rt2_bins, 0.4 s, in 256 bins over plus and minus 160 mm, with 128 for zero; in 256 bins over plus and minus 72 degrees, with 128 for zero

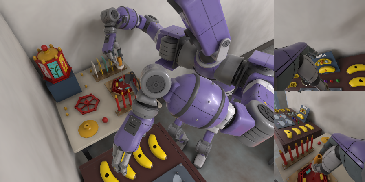R 236 -399 995, -6 40 -92, 99 13 -1, 9, tips 15 29 124, 15 62 125, 6 44 63, -10 42 56. L 605 -7 1113, 0 0 -100, -100 0 0, 96, tips 15 12 123, 21 -106 124, 4 -106 125, -13 -107 122. Base. Camera 759 192 1632, -48 -46 -75, -61 79 -8

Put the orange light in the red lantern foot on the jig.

0 128 128 74 128 128 128 255 129 128 128 128 128 128 128 129 127 128 129 128 128 128 128 128 128 128 0 128 128 128 128 128 128 128 128 128 128 128 128 128 128 128
